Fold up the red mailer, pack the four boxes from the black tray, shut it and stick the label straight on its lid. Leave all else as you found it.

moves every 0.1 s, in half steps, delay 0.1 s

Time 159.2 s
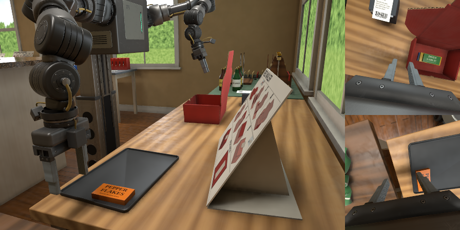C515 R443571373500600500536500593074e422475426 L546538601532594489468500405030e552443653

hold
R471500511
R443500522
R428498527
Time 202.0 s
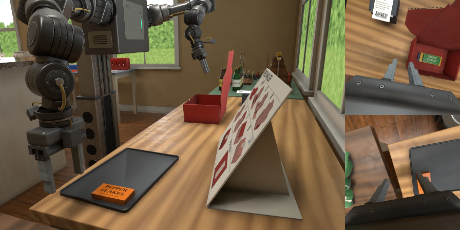C515 R437571376500600500536500593074e413474426 L547539601532594489468500405030e552443653

R449498521
R468498514
hold
hold
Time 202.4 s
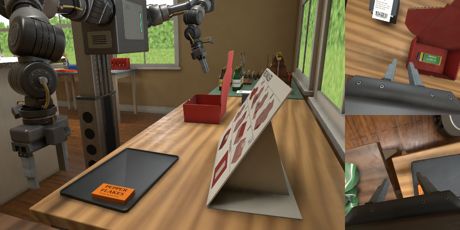C515 R429571379500600500535500594074e405471427 L546538601532594489468500405030e552443653

hold
hold
R498500500
R504500497
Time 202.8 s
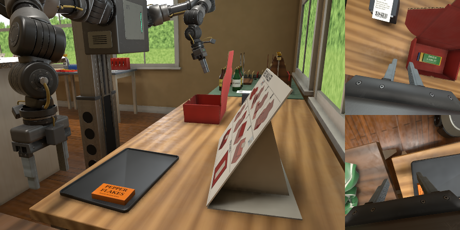C515 R430571378500600500535500594074e405471427 L546538601532594489468500405030e552443653

R527500489
R551500481
R561502475500502500500
R553500479
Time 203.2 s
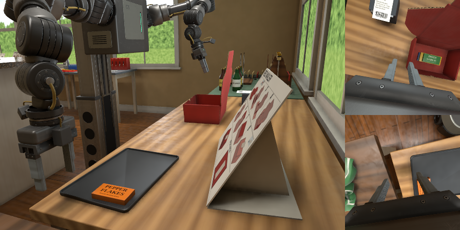C515 R437571375500600500535500594074e414475426 L546538601532594489468500405030e552443653

R532500488
R513498496
hold
hold
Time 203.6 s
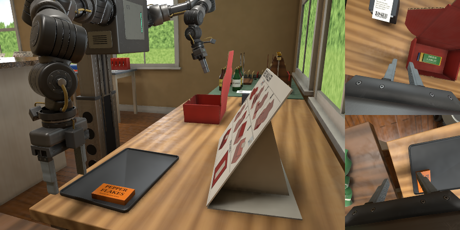C515 R442571374500600500536500593074e420477426 L546538601532594489468500405030e552443653

hold
hold
hold
R502500500
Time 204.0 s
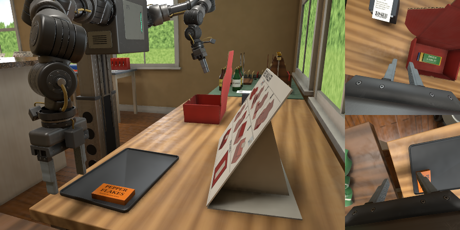C515 R442571374500600500536500593074e420477426 L546538601532594489468500405030e552443653

hold
hold
hold
R471500511
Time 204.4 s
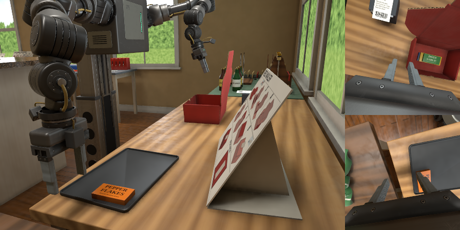C515 R442571373500600500536500593074e421477426 L546538601532594489468500405030e552443653

R441500524
R426498527
R437496525
R464498514
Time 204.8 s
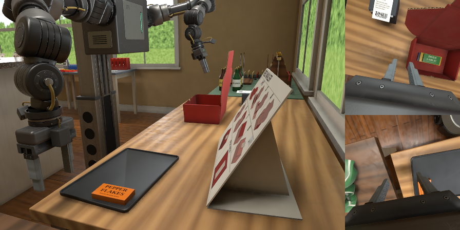C515 R430571378500600500536500593074e406472426 L546538601533594489468500405030e552443653

R487500506
hold
hold
hold
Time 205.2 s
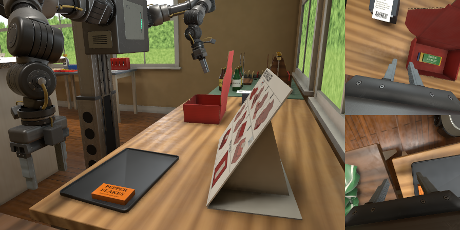C515 R429571379500600500536500593074e404471427 L547539601532594489468500405030e552443653

hold
hold
R500498500
hold
